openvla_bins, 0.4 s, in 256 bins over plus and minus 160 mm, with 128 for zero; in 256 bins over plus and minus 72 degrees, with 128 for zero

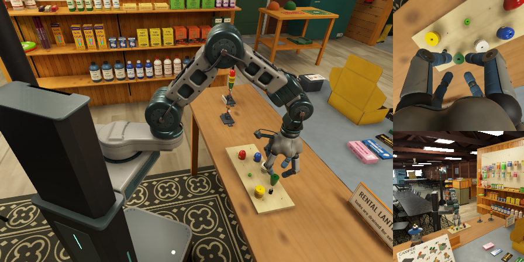R 297 134 857, -2 80 60, 85 -30 43, 46, tips 0 -32 157, 32 0 157, 0 32 157, -32 0 157. Base. Camera 1505, 2 -80 -60

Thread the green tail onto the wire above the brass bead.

128 142 138 128 128 128 73 128 128 128 128 128 128 128 128 128 128 128 128 128 128 128
